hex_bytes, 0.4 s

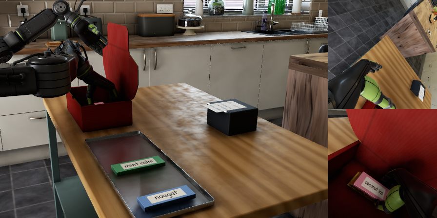R -204 365 1123, 0 100 0, 90 0 43, 42, tips 15 18 124, 21 75 125, 4 75 126, -12 74 122, -28 71 109. L -228 178 1399, 68 32 -66, -37 -63 -69, 96, tips 15 12 123, 21 -106 124, 4 -106 125, -13 -107 122, -28 -104 102. Base. Camera 403, 0 31 95, 100 -1 0

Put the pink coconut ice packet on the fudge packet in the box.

7FE8067A08008008006F77F870A81A8028AB80B7FE88581280388280280586A800800800800800800800000800800800800800800800800800800800800800800800800800800
